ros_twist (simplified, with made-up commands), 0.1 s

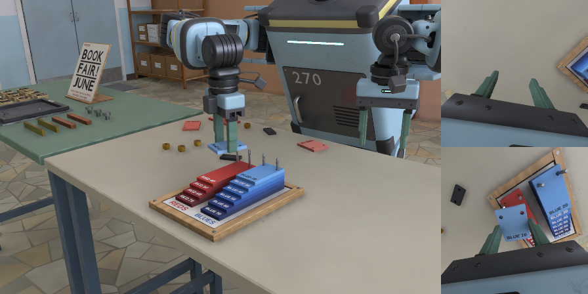R 516 -13 108, 0 -1 -100, 38 93 -1, 55. L 378 295 135, 0 -1 -100, 33 -94 1, 66. Base. Camera 1211 630 434, -68 -65 -33, -68 74 -5

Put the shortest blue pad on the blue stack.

right_twist: {linear: {x: 0.040, y: 0.220, z: 0.000}, angular: {x: -0.01, y: 0.06, z: 0.75}}
right_gripper: {position: 0.040}
left_twist: {linear: {x: 0.000, y: 0.000, z: 0.000}, angular: {x: 0.00, y: 0.00, z: 0.00}}
left_gripper: {position: 0.066}
cmd_vel: {linear: {x: 0.000, y: 0.000}, angular: {z: 0.00}}
